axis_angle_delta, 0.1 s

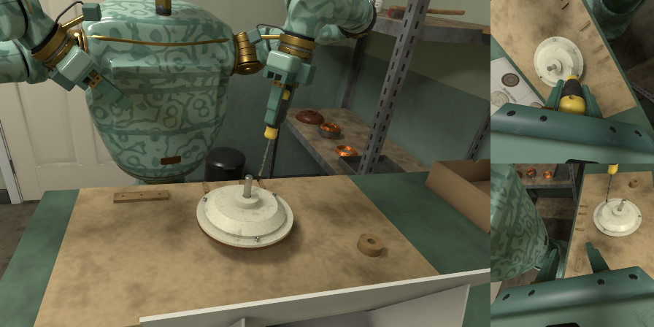R 350 -140 254, -11 69 -71, 99 15 0, 50. L 472 138 241, 2 -18 -98, -51 84 -16, 33. Base. Camera 997 -196 471, -77 41 -48, 42 90 9

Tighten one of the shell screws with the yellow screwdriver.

right position: 0.0 0.0 0.0; rotation: -0.76 0.51 0.40 0.1
left position: 1.3 1.5 -0.7; rotation: 0.23 0.14 0.96 26.5; gripper: 2.3
base: 0.0 0.0 0.0
